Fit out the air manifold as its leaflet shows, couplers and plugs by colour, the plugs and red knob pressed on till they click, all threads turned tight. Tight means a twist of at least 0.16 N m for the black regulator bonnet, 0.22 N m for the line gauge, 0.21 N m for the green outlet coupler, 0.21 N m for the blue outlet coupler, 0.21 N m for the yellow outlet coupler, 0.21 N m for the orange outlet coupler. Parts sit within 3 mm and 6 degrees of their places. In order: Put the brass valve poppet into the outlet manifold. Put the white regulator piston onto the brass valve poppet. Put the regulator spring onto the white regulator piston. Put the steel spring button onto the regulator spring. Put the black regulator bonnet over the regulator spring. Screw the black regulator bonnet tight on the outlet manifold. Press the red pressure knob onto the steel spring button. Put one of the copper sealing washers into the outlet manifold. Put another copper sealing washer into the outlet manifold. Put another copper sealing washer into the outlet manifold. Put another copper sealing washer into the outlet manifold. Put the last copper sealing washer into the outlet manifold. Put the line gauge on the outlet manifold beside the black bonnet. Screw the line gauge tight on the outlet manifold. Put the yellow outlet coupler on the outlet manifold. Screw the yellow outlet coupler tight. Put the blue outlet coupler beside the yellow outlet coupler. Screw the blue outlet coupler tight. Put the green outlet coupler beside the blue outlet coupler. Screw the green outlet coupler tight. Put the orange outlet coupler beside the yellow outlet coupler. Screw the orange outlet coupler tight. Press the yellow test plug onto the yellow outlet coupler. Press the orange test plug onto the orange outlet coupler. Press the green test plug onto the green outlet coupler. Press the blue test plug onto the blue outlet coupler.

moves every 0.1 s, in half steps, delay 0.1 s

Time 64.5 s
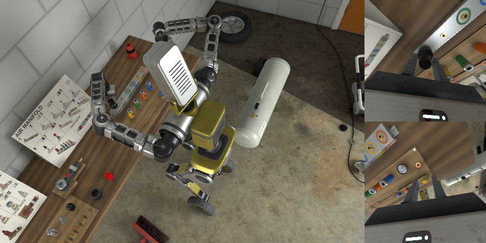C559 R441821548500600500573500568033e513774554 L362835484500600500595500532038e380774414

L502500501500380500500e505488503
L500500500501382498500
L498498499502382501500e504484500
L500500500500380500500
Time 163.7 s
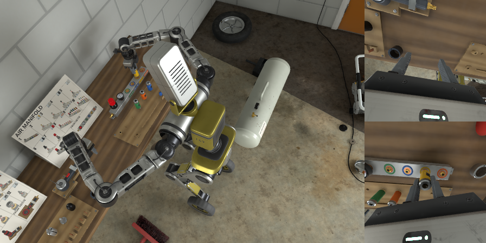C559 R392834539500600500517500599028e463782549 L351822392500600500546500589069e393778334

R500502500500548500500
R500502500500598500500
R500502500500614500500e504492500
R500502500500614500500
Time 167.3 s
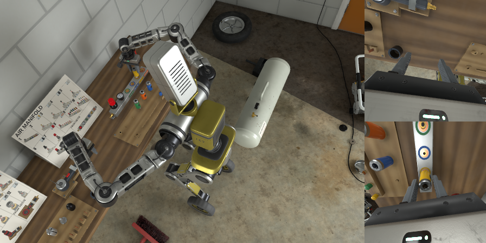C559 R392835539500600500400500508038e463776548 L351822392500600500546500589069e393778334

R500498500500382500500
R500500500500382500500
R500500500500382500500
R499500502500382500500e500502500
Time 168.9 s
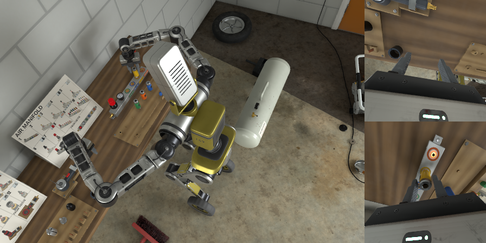C559 R391835539499600500594500534038e463781549 L351822392500600500546500589069e393778334

R500500500500380500500
R500500500500398500462e500500500
R500500500501480498500
R500500500500570500500
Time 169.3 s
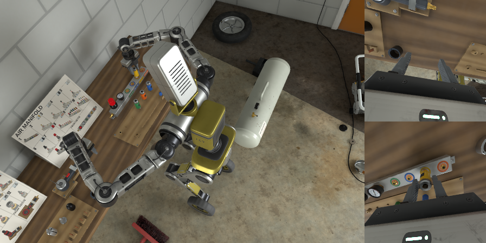C559 R392835539500600500559500581028e463782549 L351822392500600500546500589069e393778334

R500500500500612500500
R500500500500618500500
R500500500500620500500e501488498
R500500500500620500500
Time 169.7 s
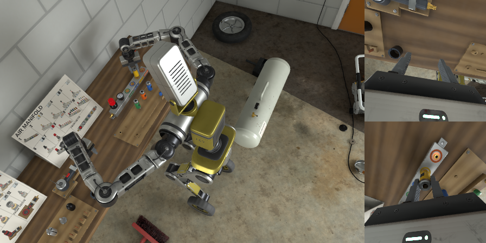C559 R391835539500600500600500507027e463781549 L351822392500600500546500589069e393778334

R500500500500620500500
R500500500500620500500
R500500500500618500500
R500500500500618500500
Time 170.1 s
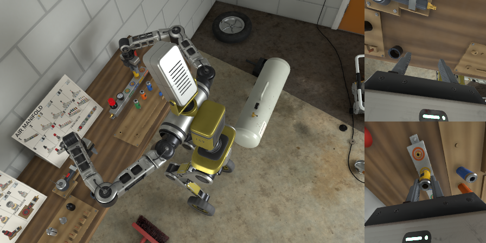C559 R391835539500600500568500427027e463780549 L351822392500600500546500589069e393778334

R500500500500620500500e499488497
R500500500500620500500
R500500500500618500500
R500500500500618500500
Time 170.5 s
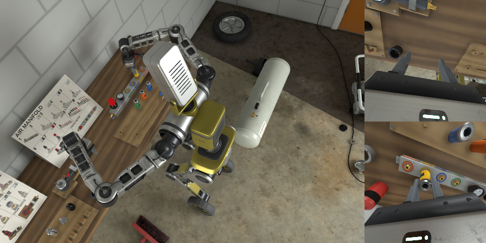C559 R392835539500600500486500401027e463778548 L351822392500600500546500589069e393778334

R500500500500620500500
R500500500500620500500
R500500500500620500500
R500500500500620500500e499488497
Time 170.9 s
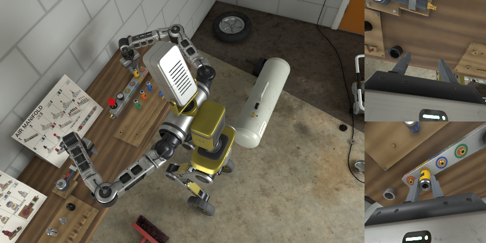C559 R392835539500600500414500450027e463777548 L351822392500600500546500589069e393778334

R500500500500620500500
R500500500500618500500
R500500500500618500500
R498500499500620500500
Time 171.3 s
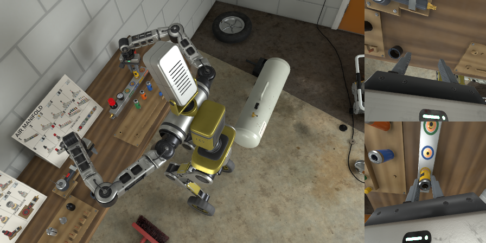C559 R392835539500600500407500536027e463775548 L351822392500600500546500589069e393778334

R498500499500620500500
R500500500500610500500e500484496
R500500500500570500500
hold
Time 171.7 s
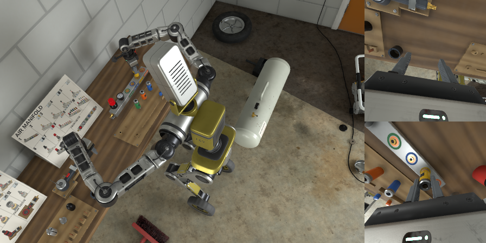C559 R392835539500600500456500590027e463773547 L351822392500600500546500589069e393778334

hold
R498500499500500500500
hold
R500500500500492500511
R500500500500450500500
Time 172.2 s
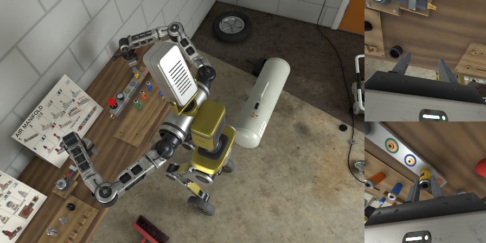C559 R391835539500600500455500589038e463773547 L351822392500600500546500589069e393778334

R500500500500406500500
R500500500500386500500
R500500500500382500500
R500500500500380500500
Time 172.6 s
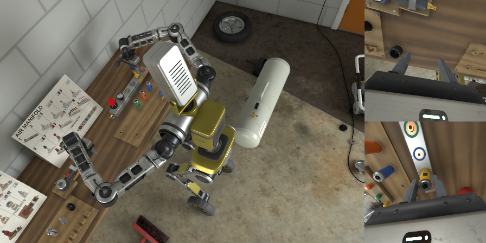C559 R391835539500600500405500532038e463775547 L351822392500600500546500589069e393778334

R500500500500380500500
R502500501500382500500
R502500501500382500500e502500501
R500500500500382500500
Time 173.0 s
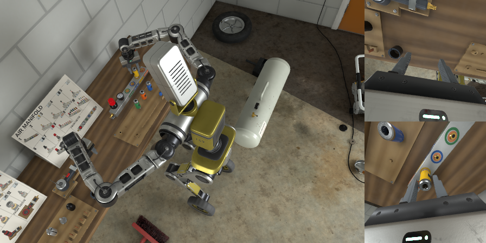C559 R392835539501600500416501446038e463777548 L351822392500600500546500589069e393778334

R498500499499380502500
R500502500500380500500
R499500502500382500500
R500500500500382500500
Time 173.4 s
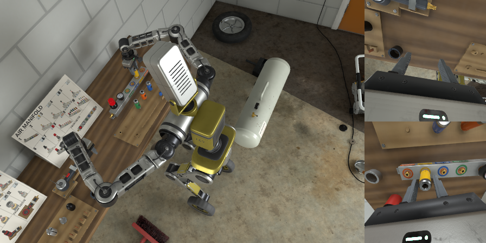C559 R391835539500600500490500401038e463779548 L351822392500600500546500589069e393778334

R500500500500380500500
R500500500500380500500
R500500500500382500500e502500501
R500500500500382500500
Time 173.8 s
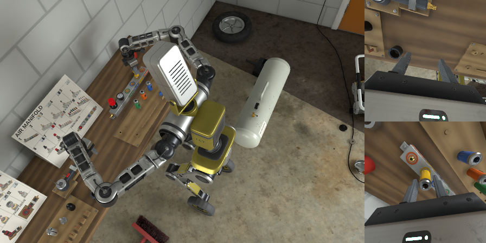C559 R391835539500600501571500430038e463780549 L351822392500600500546500589069e393778334

R500500500500382500500
R500502500500380500500
R500500500500380500500
R500498500500382500500
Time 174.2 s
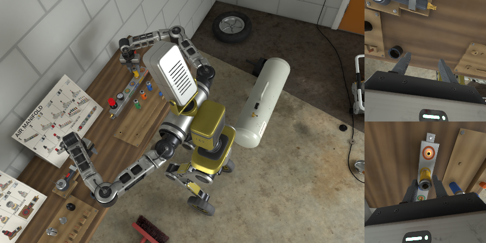C559 R391835539499600500599501512038e463781549 L351822392500600500546500589069e393778334

R500500500498382499500
R500500500500382500500e498496499
R500500500500398500462
R501498498500480500500
